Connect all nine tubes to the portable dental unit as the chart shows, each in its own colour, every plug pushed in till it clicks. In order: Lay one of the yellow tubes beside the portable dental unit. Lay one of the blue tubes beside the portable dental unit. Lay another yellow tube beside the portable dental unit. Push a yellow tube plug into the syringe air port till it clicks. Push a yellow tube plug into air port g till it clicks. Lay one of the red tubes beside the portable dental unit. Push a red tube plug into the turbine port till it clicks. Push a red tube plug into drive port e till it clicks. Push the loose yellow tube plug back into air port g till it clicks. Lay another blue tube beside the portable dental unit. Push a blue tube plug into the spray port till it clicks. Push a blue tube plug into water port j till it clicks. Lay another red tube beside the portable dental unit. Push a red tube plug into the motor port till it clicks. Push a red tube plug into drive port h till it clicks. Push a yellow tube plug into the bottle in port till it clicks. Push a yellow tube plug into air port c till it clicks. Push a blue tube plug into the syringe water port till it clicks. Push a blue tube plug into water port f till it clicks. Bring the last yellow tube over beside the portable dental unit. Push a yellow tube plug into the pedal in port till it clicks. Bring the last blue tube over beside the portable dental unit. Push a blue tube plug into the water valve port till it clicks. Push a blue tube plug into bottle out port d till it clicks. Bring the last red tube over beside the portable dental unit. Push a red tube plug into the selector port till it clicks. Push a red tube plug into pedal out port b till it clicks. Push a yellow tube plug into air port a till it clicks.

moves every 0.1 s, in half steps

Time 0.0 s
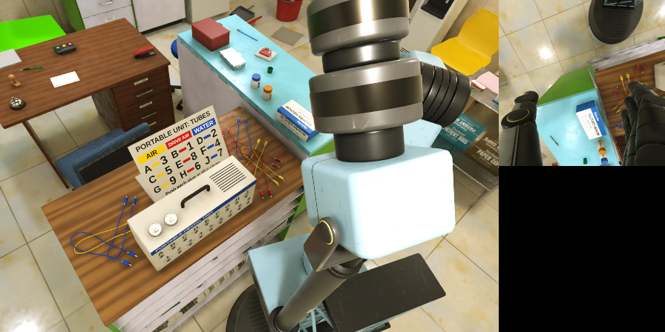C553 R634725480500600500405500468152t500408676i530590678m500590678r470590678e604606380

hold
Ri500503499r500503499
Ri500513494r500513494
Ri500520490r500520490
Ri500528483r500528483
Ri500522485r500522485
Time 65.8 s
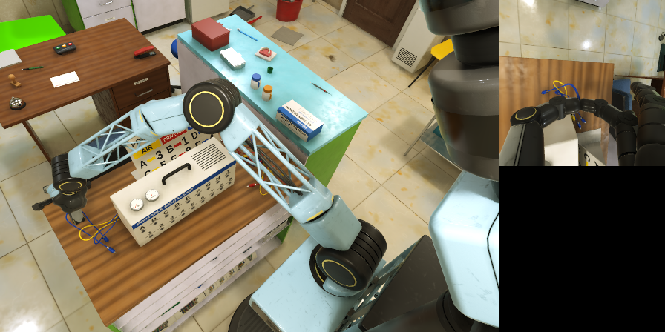C553 R370753384466593509441471575000t500486658i530594677m500504662r470595676e491632389

R528398491507498498500
R528400494507498498500
R528400494507498498500
R525398491507498498500e545438482
R525400494507498498500e544444484
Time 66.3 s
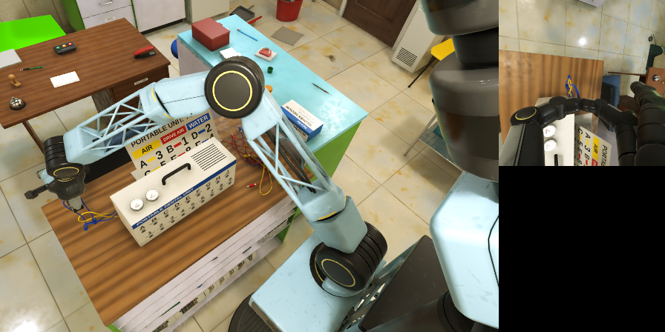C553 R378726381465592515440465572000t500486658i530594677m500504662r470595676e503612384

R524408495506498500500e541448481
R520428494506500500500e532460484
R513448496e521474487
R504472499501500499500
R501490499
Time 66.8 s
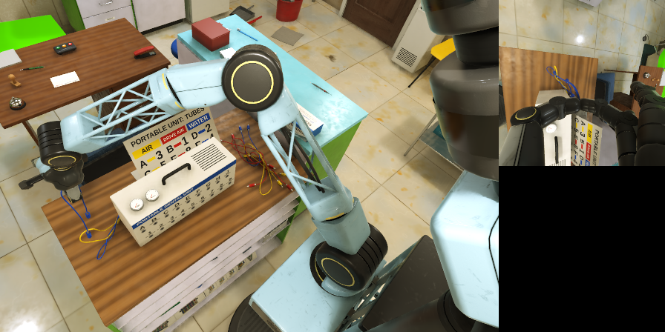C553 R382711381465592519439463570000t500486658i530594677m500504662r470595676e511602380

hold
R500498500t500512493i500499500m500479485r500498500
Rt500509495i500496501m500485489r500496501
Rt500507496i500498501m500487491r500498501
Ri500501500
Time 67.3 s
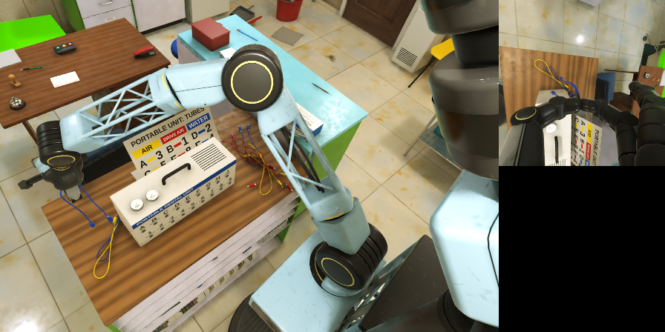C553 R382711381465592518439463570000t500486658i530592677m500504662r470592677e511602380

Rr500502500
hold
Rr500501499
Ri500501500
hold
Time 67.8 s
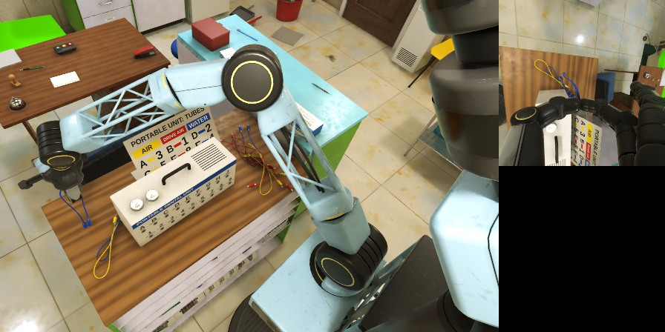C553 R382711381465592519439463570000t500486658i530594677m500504662r470593677e511602380

hold
Rr500501500
hold
hold
hold
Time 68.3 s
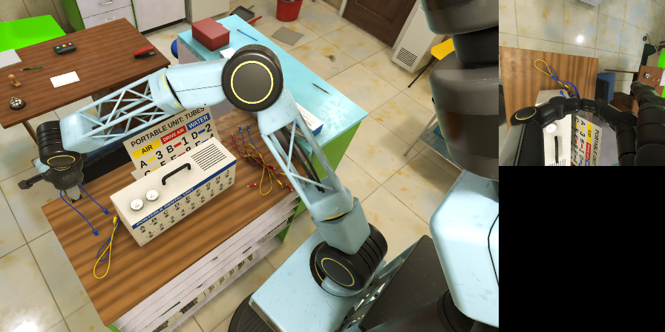C553 R382711381465592519439463570000t500486658i530595677m500504662r470595676e511602380

hold
hold
hold
hold
hold
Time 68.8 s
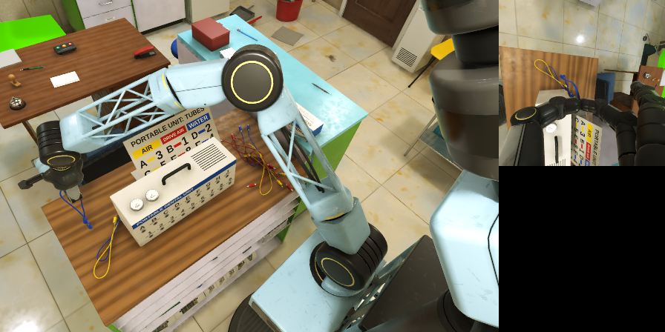C553 R382711381465592519439463570000t500486658i530595677m500504662r470595676e511602380

hold
hold
hold
hold
hold
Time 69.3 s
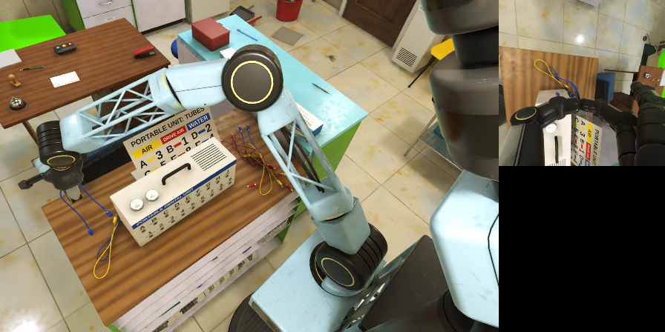C553 R382711381465592519439463570000t500486658i530595677m500504662r470595676e511602380

hold
hold
hold
hold
hold
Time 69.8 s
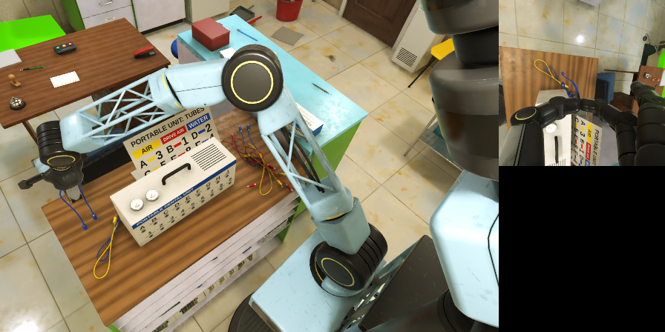C553 R382711381465592519439463570000t500486658i530595677m500504662r470595676e511602380

hold
hold
hold
hold
hold
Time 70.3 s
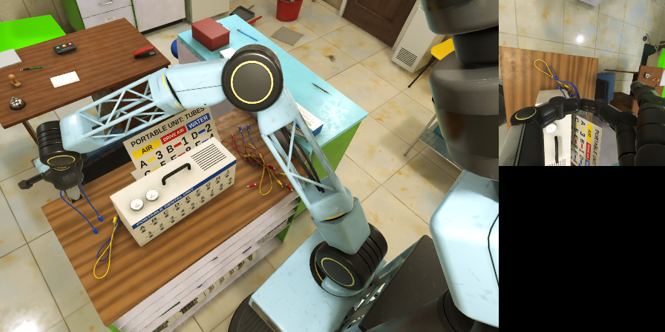C553 R382711381465592519439463570000t500486658i530595677m500504662r470595676e511602380

hold
hold
hold
hold
hold
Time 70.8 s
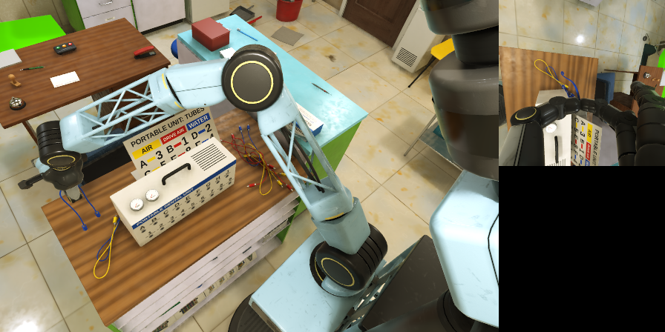C553 R382711381465592519439463570000t500486658i530595677m500504662r470595676e511602380

hold
hold
hold
hold
hold
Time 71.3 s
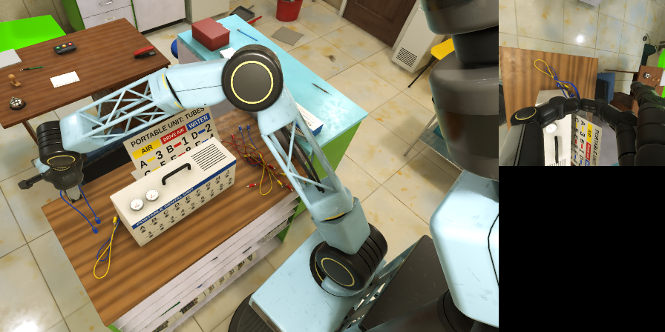C553 R382711381465592519439463570000t500486658i530595677m500504662r470595676e511602380

hold
hold
hold
hold
R507502496503492497500
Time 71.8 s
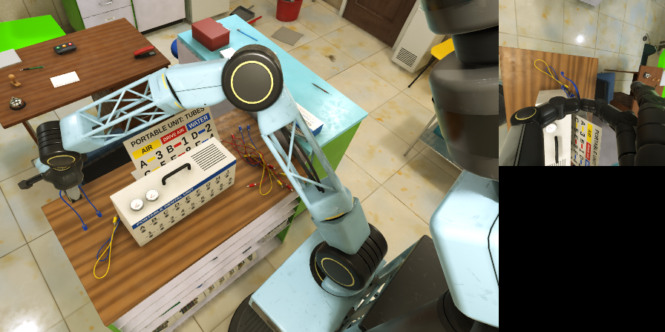C553 R382711381465592519439463570000t500486658i530595677m500504662r470595676e511602380

R511506491503482494500
R517508486505474491500t500508495m500486490
R521510484507468490500t500510494i500500499m500483488
R521512481505466489500t500511493m500481486
R521512481505466489500t500513492m500479484e503512523
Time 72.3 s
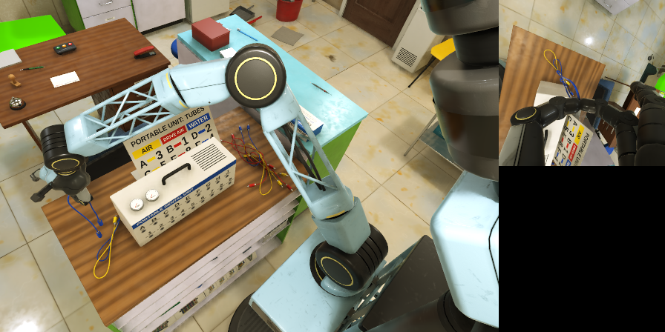C553 R387714376469594515419466548000t500486658i530594676m500504662r470595676e512603383

R521512481505464489500t500514491m500477482e505514524
R522512480505464489500t500515490m500475480e505512521
R522512480505464489500
R521512481504464490500
R521512481503464489500
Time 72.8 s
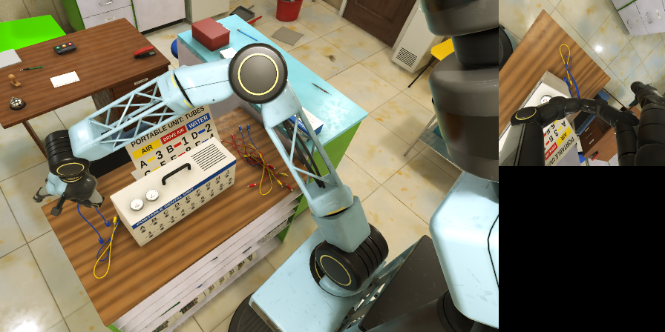C553 R393717370474596510405473514000t500486658i530594676m500504662r470595676e514606388

R522512480503464489500
R522512480503464491500
R522512480503464491500
R522512480503464491500e502518524
R521512481501464493500
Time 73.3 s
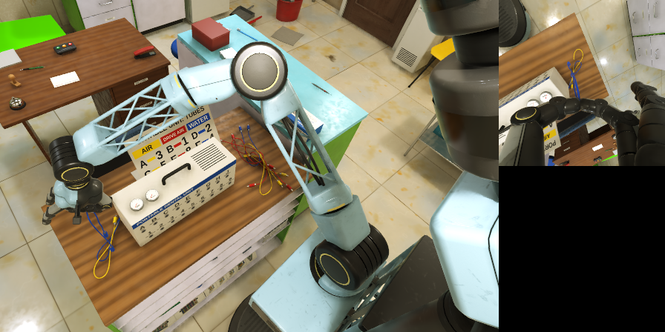C553 R399721365480598505404481480000t500486658i530594676m500504662r470595676e514609393

R521512481501462493500
R522512480501462493500
R522512480501464493500
R521512484501464493500
R520514485500462494500e499524527
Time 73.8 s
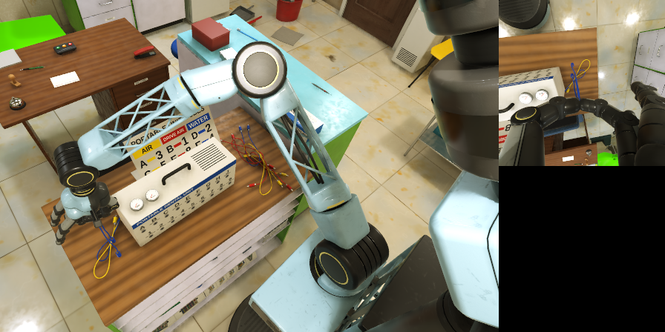C553 R405724360485599500417487446000t500486658i530594676m500504662r470595676e515613398

R520516488498462493500e499530530
R520518494498464493500e501528528
R518520498499464496500e502528530
R518522501499462496500e502530530
R520524508499462496500e503534531
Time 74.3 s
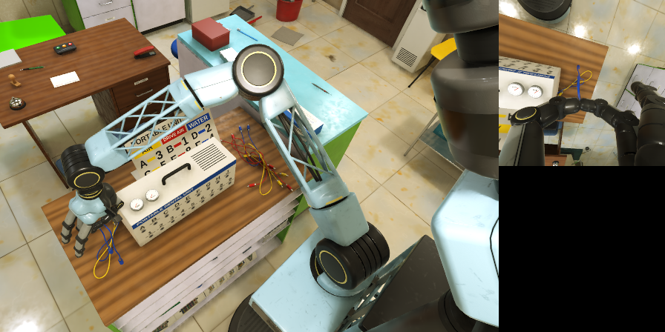C553 R410730359491599495441490420000t500486658i530594676m500504662r470595676e515621406

R517524511497464497500
R517524511497464497500
R517524511497462497500
R517524511497462497500
R516526512497464497500e503542531
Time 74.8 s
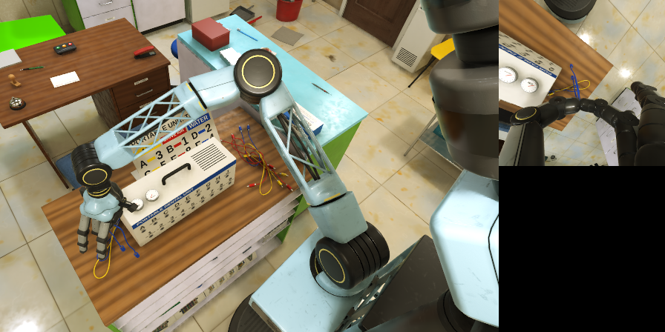C553 R415737362496599489473489404000t500486658i530594676m500504662r470595676e516630414

R517526514496464499500
R516526512496464499500
R517524511496462499500
R517526508494464500500
R517530508494466500500
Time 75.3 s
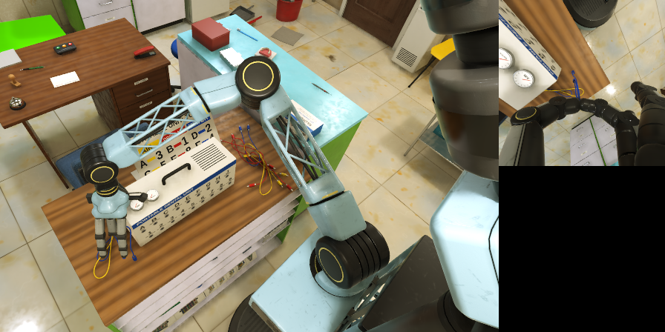C553 R420744365501599484507484402000t500486658i530594676m500504662r470595676e518641422

R518540504496474499500e502542521
R517550494497482500500e497540517
R518554484e496530510
R524552476500498500500t500514491i500499501m500477482r500499500
R537546458t500511494i500497502m500482487r500497501
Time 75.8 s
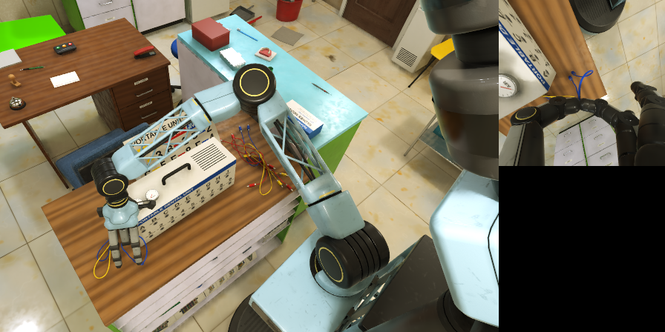C553 R425758361504598483519482403000t500486658i530594676m500504662r470594677e517650426

R547538445t500508495m500486490
R554534438t500510494i500499500m500484488r500499500e497496497
R557534438t500511493i500501499m500481486r500501500e496502499
R554538438t500513492i500502499m500479484r500502499
R551542441t500514491m500477482
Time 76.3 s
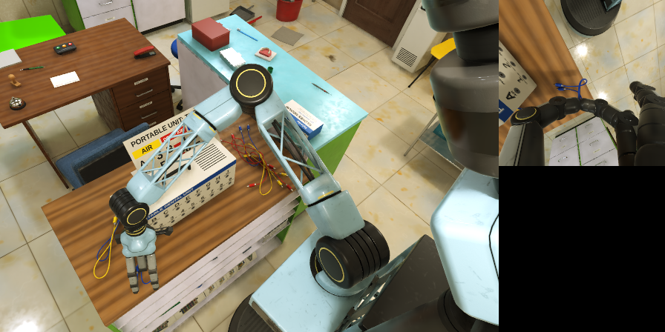C553 R440769344503599483518483403000t500486658i530593677m500504662r470593677e515649424

R548550444t500515490m500475480
R547554448e476520491
R546560450
R543562453497498500500
R537564455t500514491m500477482e467532485
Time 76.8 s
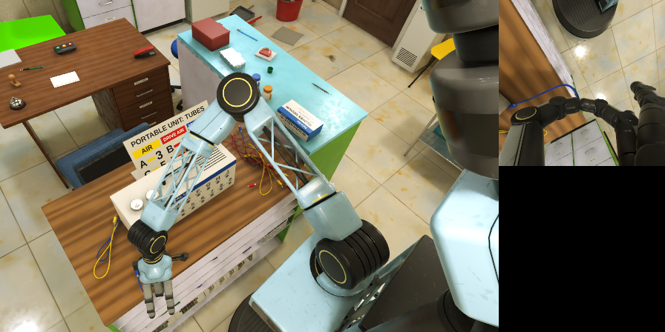C553 R452785330504598483519482403000t500486658i530594676m500504662r470594676e508653420

R533568463t500515490m500475480e466538487
R528572471500500500500e466544487
R522574477e467548488
R519576480e469552486
R517576483e472554489
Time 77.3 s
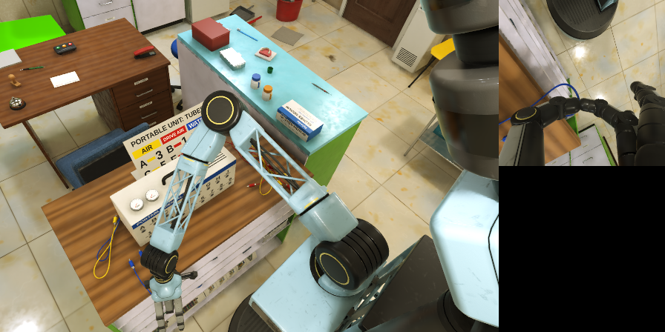C553 R458806323504598483519482403000t500487658i530594676m500504662r470594676e498665416

R517576483e473558488
R517574483e474558486
R511570488e480556489
R507564493e483550489
R501554499e489544492
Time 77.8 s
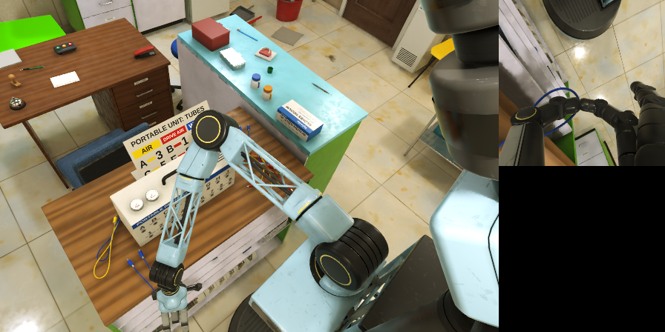C553 R461825320504598482519482403000t500487658i530594676m500504662r470594676e492681413

R499540501e496534499
R500524503t500514491m500477482
R500510503t500511494i500498501m500482487r500498501
Rt500507496i500497501m500487491r500497501
Ri500499501r500499501
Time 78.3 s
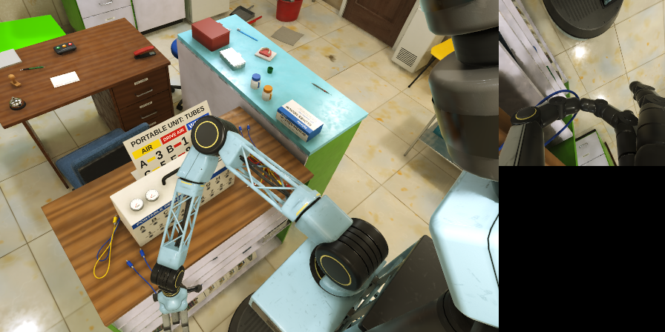C553 R461830320503598483519482403000t500486658i530592677m500504662r470592677e491686413

Ri500501500
Rr500502500
Ri500501499r500502499
Rt500503497i500509496m500495494r500509496
Rt500494499i500522487m500508497r500520488
Rt500488501i500523486m500518498r500521487
Rt500487502i500520486m500519500r500516489
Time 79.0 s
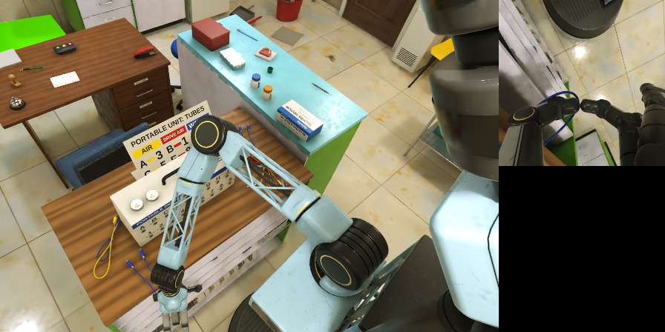C553 R461830320503598483519482403005t500482657i530611667m500511659r470610668e491686413

Rt500492501i500513490m500513501r500513490
Rr500509493
Ri500504497m500501500r500507495
hold
hold
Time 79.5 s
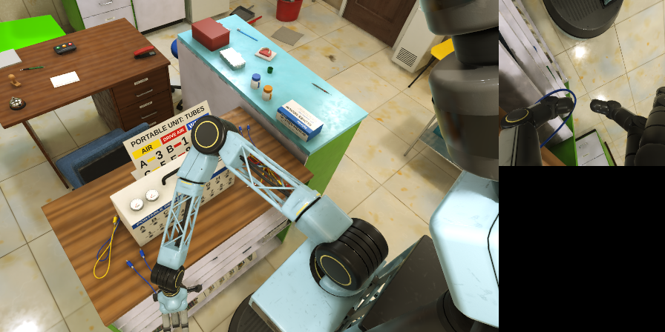C553 R461830321503598483519482403026t500474658i530625657m500524660r470625657e491686413

R500496500
R500478500
R500456500
R499442501500504500500e513452510
R496432504501512499500e517452511
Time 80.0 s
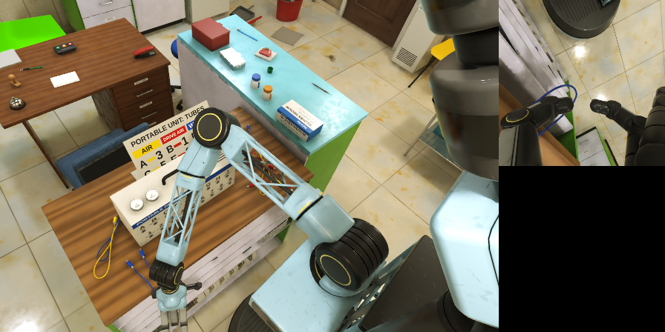C553 R461819321503598483516482403026t500474658i530625657m500524660r470625657e493679413

R489422512501528496500e526442516
R486412517501542496500e533434518
R478412523501552496500e536436518
R468420527500556494500t500503500m500498500
R453440532500558494500t500502499m500498499
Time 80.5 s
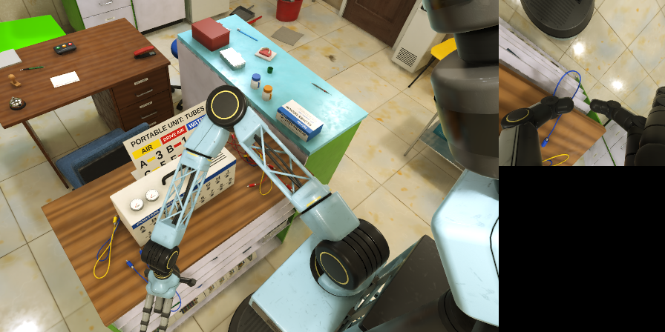C553 R454797327499599483473484405024t500475658i530625657m500523660r470625657e501662418

R441458535500560494500t500506497i500497502m500492496r500497502e519472507
R429474540499560496500t500500499i500499500m500499500r500500499e511490505
R419488547497558494500t500503498i500498502m500495498r500497502e503502503
R412494548496558496500t500499501i500502498m500502502r500502498e497508500
R409498546497558497500t500501500i500500501m500497500r500500501e491514497
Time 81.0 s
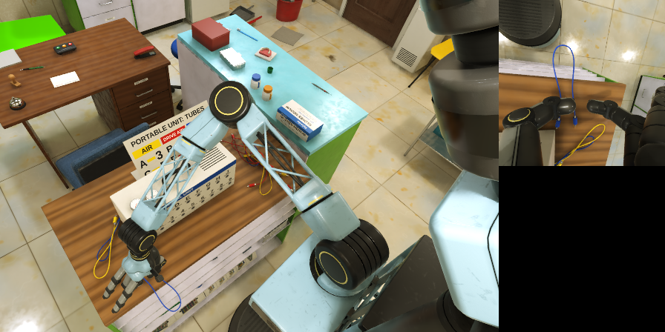C553 R433792338494598483425484436017t500478657i530623658m500519659r470623658e503659419

R410500547497556497500t500499501i500500499m500502502r500502499e487514493
R410500547497558497500i500503497m500502501e484514490
R410500547497558497500i500502498e483514489
R410500547496556499500e481514488
R413500547496556499500e481516488
